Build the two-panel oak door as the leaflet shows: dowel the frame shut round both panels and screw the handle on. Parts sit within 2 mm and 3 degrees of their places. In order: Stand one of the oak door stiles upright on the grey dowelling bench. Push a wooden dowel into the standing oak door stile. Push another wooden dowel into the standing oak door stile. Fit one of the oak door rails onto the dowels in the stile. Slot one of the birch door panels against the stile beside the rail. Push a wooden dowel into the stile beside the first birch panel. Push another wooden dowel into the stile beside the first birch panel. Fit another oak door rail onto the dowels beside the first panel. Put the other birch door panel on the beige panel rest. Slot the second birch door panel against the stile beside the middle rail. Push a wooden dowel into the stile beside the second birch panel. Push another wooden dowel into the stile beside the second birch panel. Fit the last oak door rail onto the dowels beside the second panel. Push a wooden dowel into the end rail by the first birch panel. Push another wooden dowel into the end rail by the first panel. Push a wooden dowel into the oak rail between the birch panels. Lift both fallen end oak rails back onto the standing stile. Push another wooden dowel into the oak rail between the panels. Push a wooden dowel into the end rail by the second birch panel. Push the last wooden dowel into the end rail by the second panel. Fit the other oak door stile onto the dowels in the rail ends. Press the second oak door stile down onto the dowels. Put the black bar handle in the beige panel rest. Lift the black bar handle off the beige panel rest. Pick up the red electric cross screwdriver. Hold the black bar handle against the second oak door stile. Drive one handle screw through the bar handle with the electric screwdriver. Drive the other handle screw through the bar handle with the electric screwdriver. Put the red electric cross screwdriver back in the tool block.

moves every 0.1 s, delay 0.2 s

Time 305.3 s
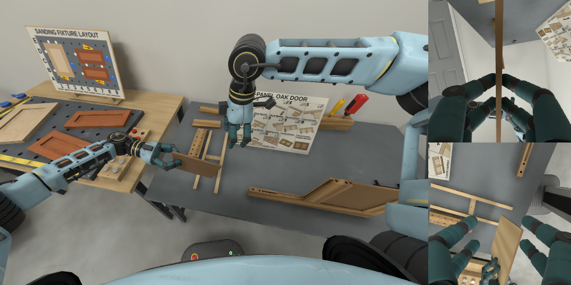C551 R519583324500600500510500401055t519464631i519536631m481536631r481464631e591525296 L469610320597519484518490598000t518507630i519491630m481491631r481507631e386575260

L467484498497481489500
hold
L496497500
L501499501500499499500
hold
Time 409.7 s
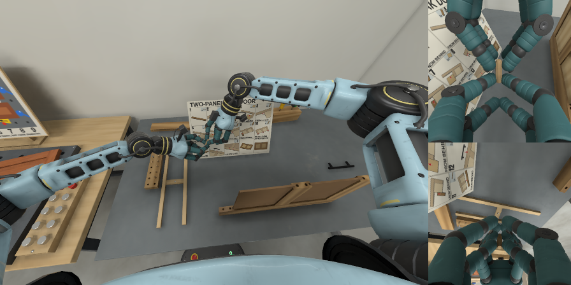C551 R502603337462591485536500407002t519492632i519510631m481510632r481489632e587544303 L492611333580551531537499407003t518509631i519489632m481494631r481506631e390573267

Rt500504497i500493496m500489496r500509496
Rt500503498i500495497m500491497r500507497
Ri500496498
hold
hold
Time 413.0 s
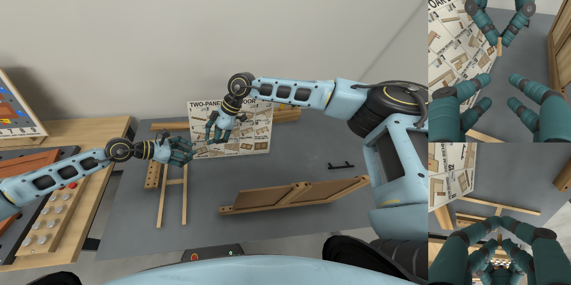C551 R502603337462591485536500407000t519495631i519508630m481510632r481490632e588544304 L478609327580551532537499407022t518519631i519481631m481481631r481519631e382569255

hold
L500499499
hold
R501500497501498500500 L498498498499498500500
R502503491501485499500 L490496495493489501500
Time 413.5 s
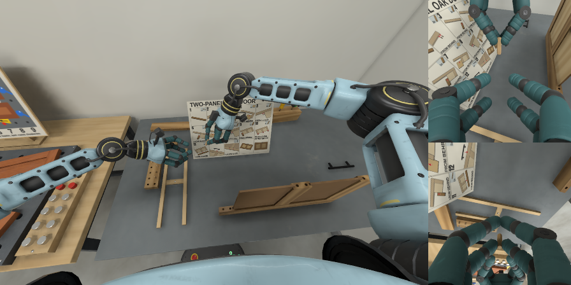C551 R502603337462591485536500407000t519495631i519508630m481510632r481490632e587544303 L476608326580551531537499407022t518519631i519481631m481481631r481519631e381568253

R504507485502471498500 L480492491485478503500
R505509479502461497500 L473488489480469503500
R505510477503457496500 L470487490478466504500
R505511476504456497500 L469487493478465503500
R505511476504456497500 L469487497477464504500
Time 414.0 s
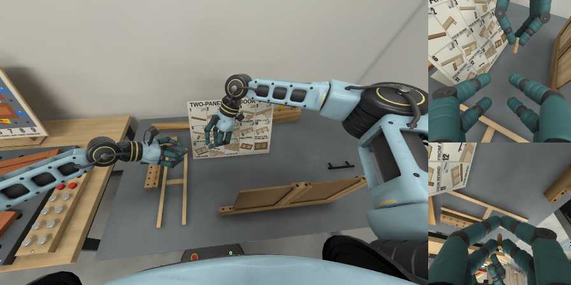C551 R503605333468592478559501419000t519495631i519508630m481510632r481490632e585546304 L470606324572558539555488417022t518519631i519481631m481481631r481519631e378563248

R505511476504456498500e484501505 L468487500477464504500
R506511476504455498500e485498504 L468487501477464504500
R506511476505455499500e488498503 L468486497477464504500
R506511475505455499500 L470485492477464504500
R506511475505456500500 L471485485477465504500
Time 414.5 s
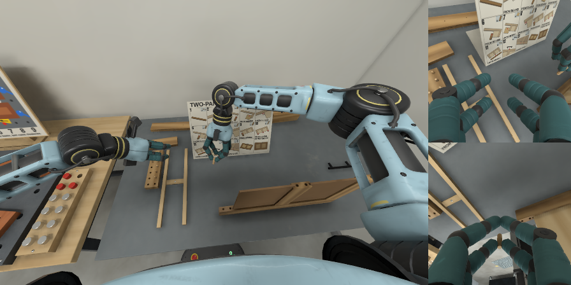C551 R505610323490595469596501471000t519495631i519508630m481510632r481490632e579547307 L456601324545576547588471462021t518519631i519481631m481481631r481519631e376557244

R506511475505456501500 L472486480477465504500e502489510
R506511475505456502500 L472486478476465504500e502489510
R506511475504456502500 L472486478476465504500e503491512
R506511475504456502500 L471487480476465504500
R506511475504456503500 L471487483476465504500
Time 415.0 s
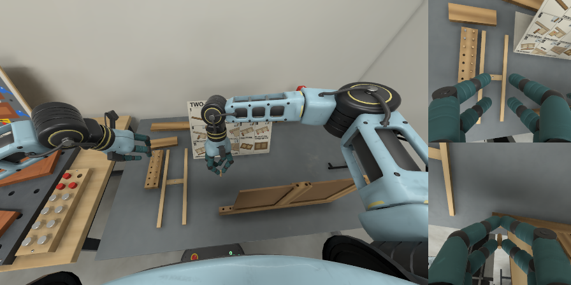C551 R508615312509597478591501542000t519495631i519508630m481510632r481490632e576547308 L441595317517593534593474526021t518519631i519481631m481481631r481519631e377552246

R507511475503456504500 L470488486476465504500
R507511475502456504500 L472488489477467504500
R507511475502456504500 L481491492483477503500
R507511475502456504500 L491494496490488502500
R507511475501456505500
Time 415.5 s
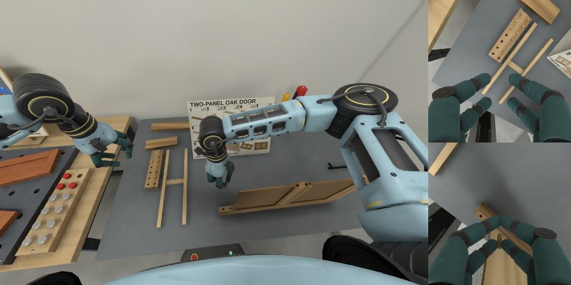C551 R510620303515598490552501585000t519495631i519508630m481510632r481490632e576548308 L429591311502600509571492570021t518519631i519481631m481481631r481519631e378551250

R507510476500458505500e507499499 L501499498
R506507482500470504500
hold
hold
hold
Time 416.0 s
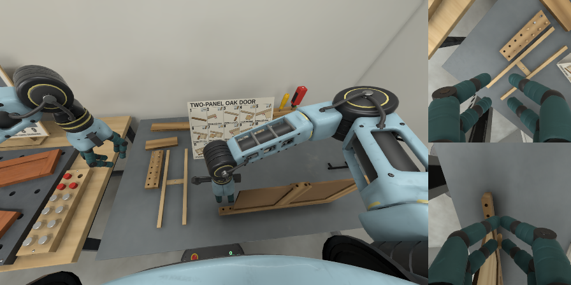C551 R512625294511599500494500600000t519495631i519508630m481510632r481490632e578549307 L426590310500600500563500577021t518519631i519481631m481481631r481519631e378551252

hold
R501512492
R501525485500501501500
R502533482
R502533484
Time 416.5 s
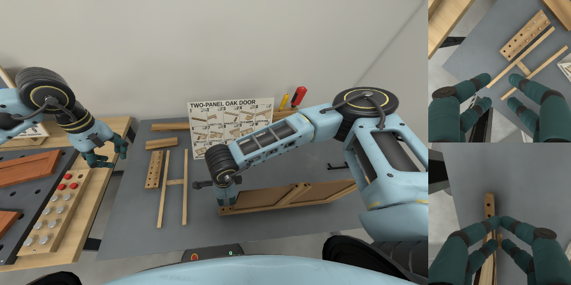C551 R513627292510599501489500599000t519495631i519508630m481510632r481490632e578550307 L426591310500600500564500577021t518519631i519481631m481481631r481519631e379551252

R503530489500500501500
R504526493
R504517496
R503508498500500501500
hold
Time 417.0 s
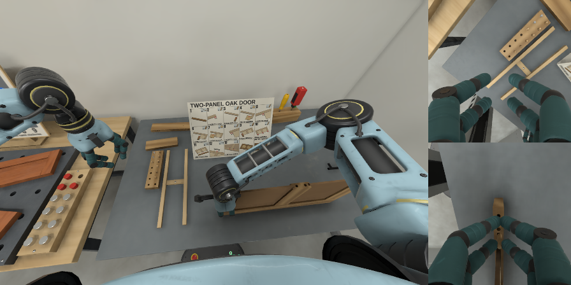C551 R513640287510600500490501599000t519495631i519508630m481510632r481490632e576557307 L426591310500600500564500577021t518519631i519481631m481481631r481519631e379551252

hold
hold
R500501499
R500503499
R500506499
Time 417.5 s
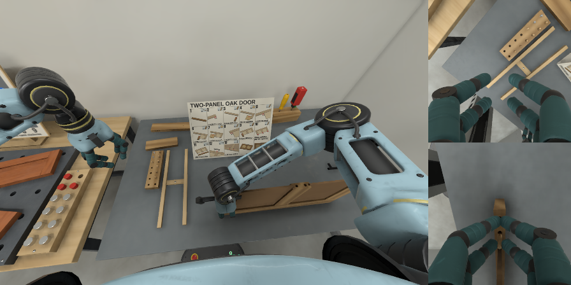C551 R514642287509600500490501599000t519495631i519508630m481510632r481490632e576559307 L426591310500600500564500577021t518519631i519481631m481481631r481519631e379551252

R501508499
R501507499
hold
Rm500493497
hold
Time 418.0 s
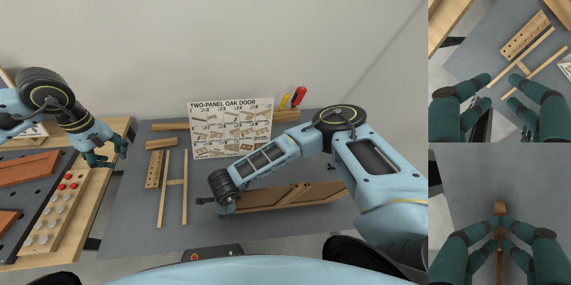C551 R513645287509600500490501599000t519495631i519508630m481509632r481490631e575560307 L426591310500600500564500577021t518519631i519481631m481481631r481519631e379551252

hold
R501497499
R501495499
R501495499
R501496499
hold
Rm500498499r500502499
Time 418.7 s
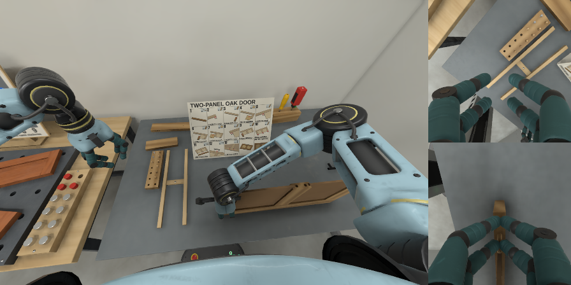C551 R513644287509600500490501599000t519495631i519508630m481505630r481494630e576559307 L426591310500600500564500577021t518519631i519481631m481481631r481519631e379551252

Rr500501499
Rm500498499
Rm500498499
Rt500501499i500498499m500499499r500502499
Rt500496500i500502500m500504500r500497500
Rt500491501i500507501m500509501r500492501
Rt500490501i500508501m500509501r500491501
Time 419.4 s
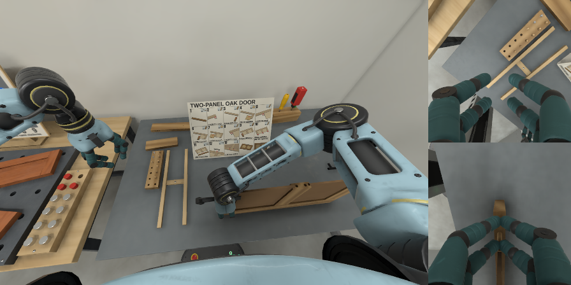C551 R513643287509600500490501599000t519494630i519508630m481507630r481493630e576559307 L426591310500600500564500577021t518519631i519481631m481481631r481519631e379551252

hold
Ri500503500r500497500
hold
hold
Rt500501500r500501500
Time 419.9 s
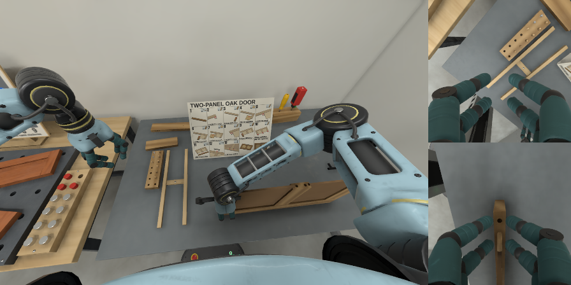C551 R513643287509600500490501599015t519485631i519516631m481516631r481485631e576559307 L426591310500600500564500577021t518519631i519481631m481481631r481519631e379551252

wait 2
R502501500
R503502500500500499500
R503502500
R503502499501500499500
R503502499501499499500
R503502499
hold
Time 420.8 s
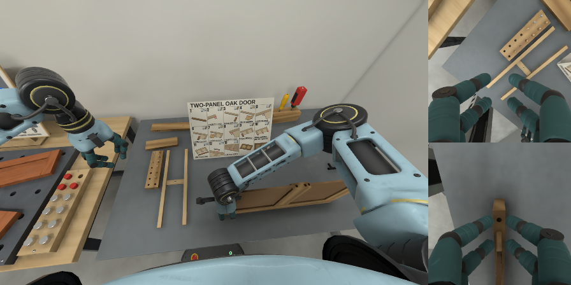C551 R514644287510599501490500599014t519485631i519516631m481516631r481485631e576559307 L426591310500600500564500577021t518519631i519481631m481481631r481519631e379551252

hold
hold
R498500499500501501500
R496499499
R494499499500500502500
R493499499500500503500
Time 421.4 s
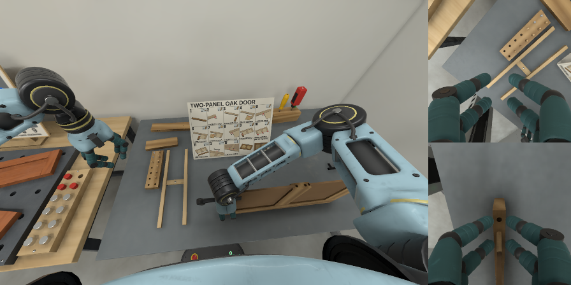C551 R514645287510599501490500599014t519485631i519516631m481516631r481485631e575560307 L426591310500600500564500577021t518519631i519481631m481481631r481519631e378551252

R493499498500500503500
R494499498500501503500
R496500498
R498500499
hold
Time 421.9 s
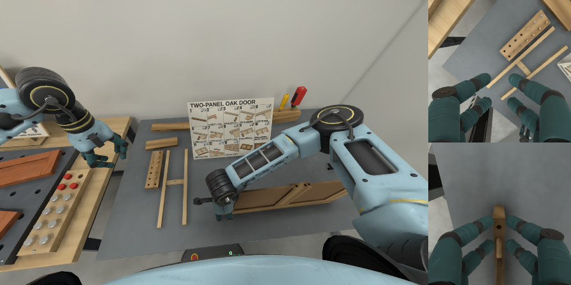C551 R511644286507600501490500600014t519485631i519516631m481516631r481485631e574560307 L426591310500600500564500577021t518519631i519481631m481481631r481519631e379551252

hold
hold
R502500499500499502500t500506500i500495500m500495500r500505500
R502502499499499504500
R502503499t500506500i500495500m500495500r500505500
R502504499t500506500i500495500m500495500r500505500
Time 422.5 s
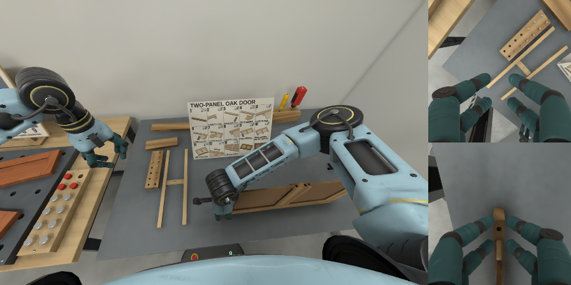C551 R510645286505600501490500599010t519488632i519514631m481514631r481487631e575561307 L426591310500600500564500577021t518519631i519481631m481481631r481519631e379551252

R501503499t500505500i500495500m500495500r500505500
R501503499i500495500m500495500r500505500
Ri500495500m500495500r500504500
R501502499t500504498i500496498m500497498r500503498
Ri500496498m500496498r500504498
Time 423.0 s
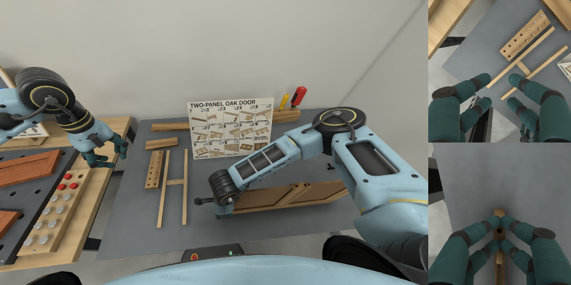C551 R511646286503600500490500599000t519494632i519508632m481508631r481493631e576561307 L426591310500600500564500577021t518519631i519481631m481481631r481519631e379551252

hold
R502500499
hold
hold
hold
hold
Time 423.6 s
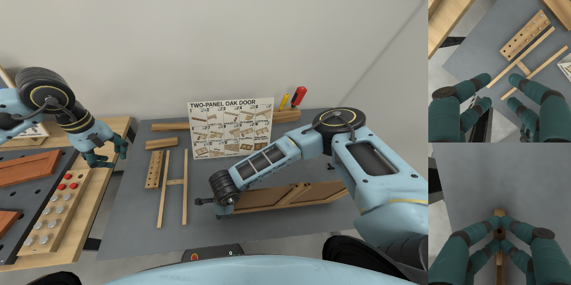C551 R511647286503600500490500599000t519495631i519508631m481507631r481494631e577562307 L426591310500600500564500577021t518519631i519481631m481481631r481519631e379551252

R503500500
hold
R504500500
Rt500502499
R503500499
R503500499
hold
